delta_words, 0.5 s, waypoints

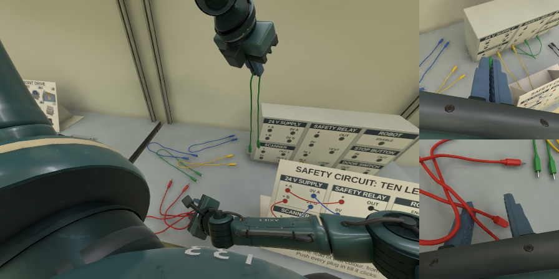R -58 541 260, -42 69 58, 42 -42 81, 40. L 117 110 398, 53 69 49, 68 1 -73, 3. Base. Head 37 40. Camera 586, 0 64 77, 100 0 0

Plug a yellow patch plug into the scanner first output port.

R right 61 up 39 near 27 tipnear 9 cw 4 tipleft 5 L right 42 down 82 near 10 tipnear 2 tipleft 3 close 3
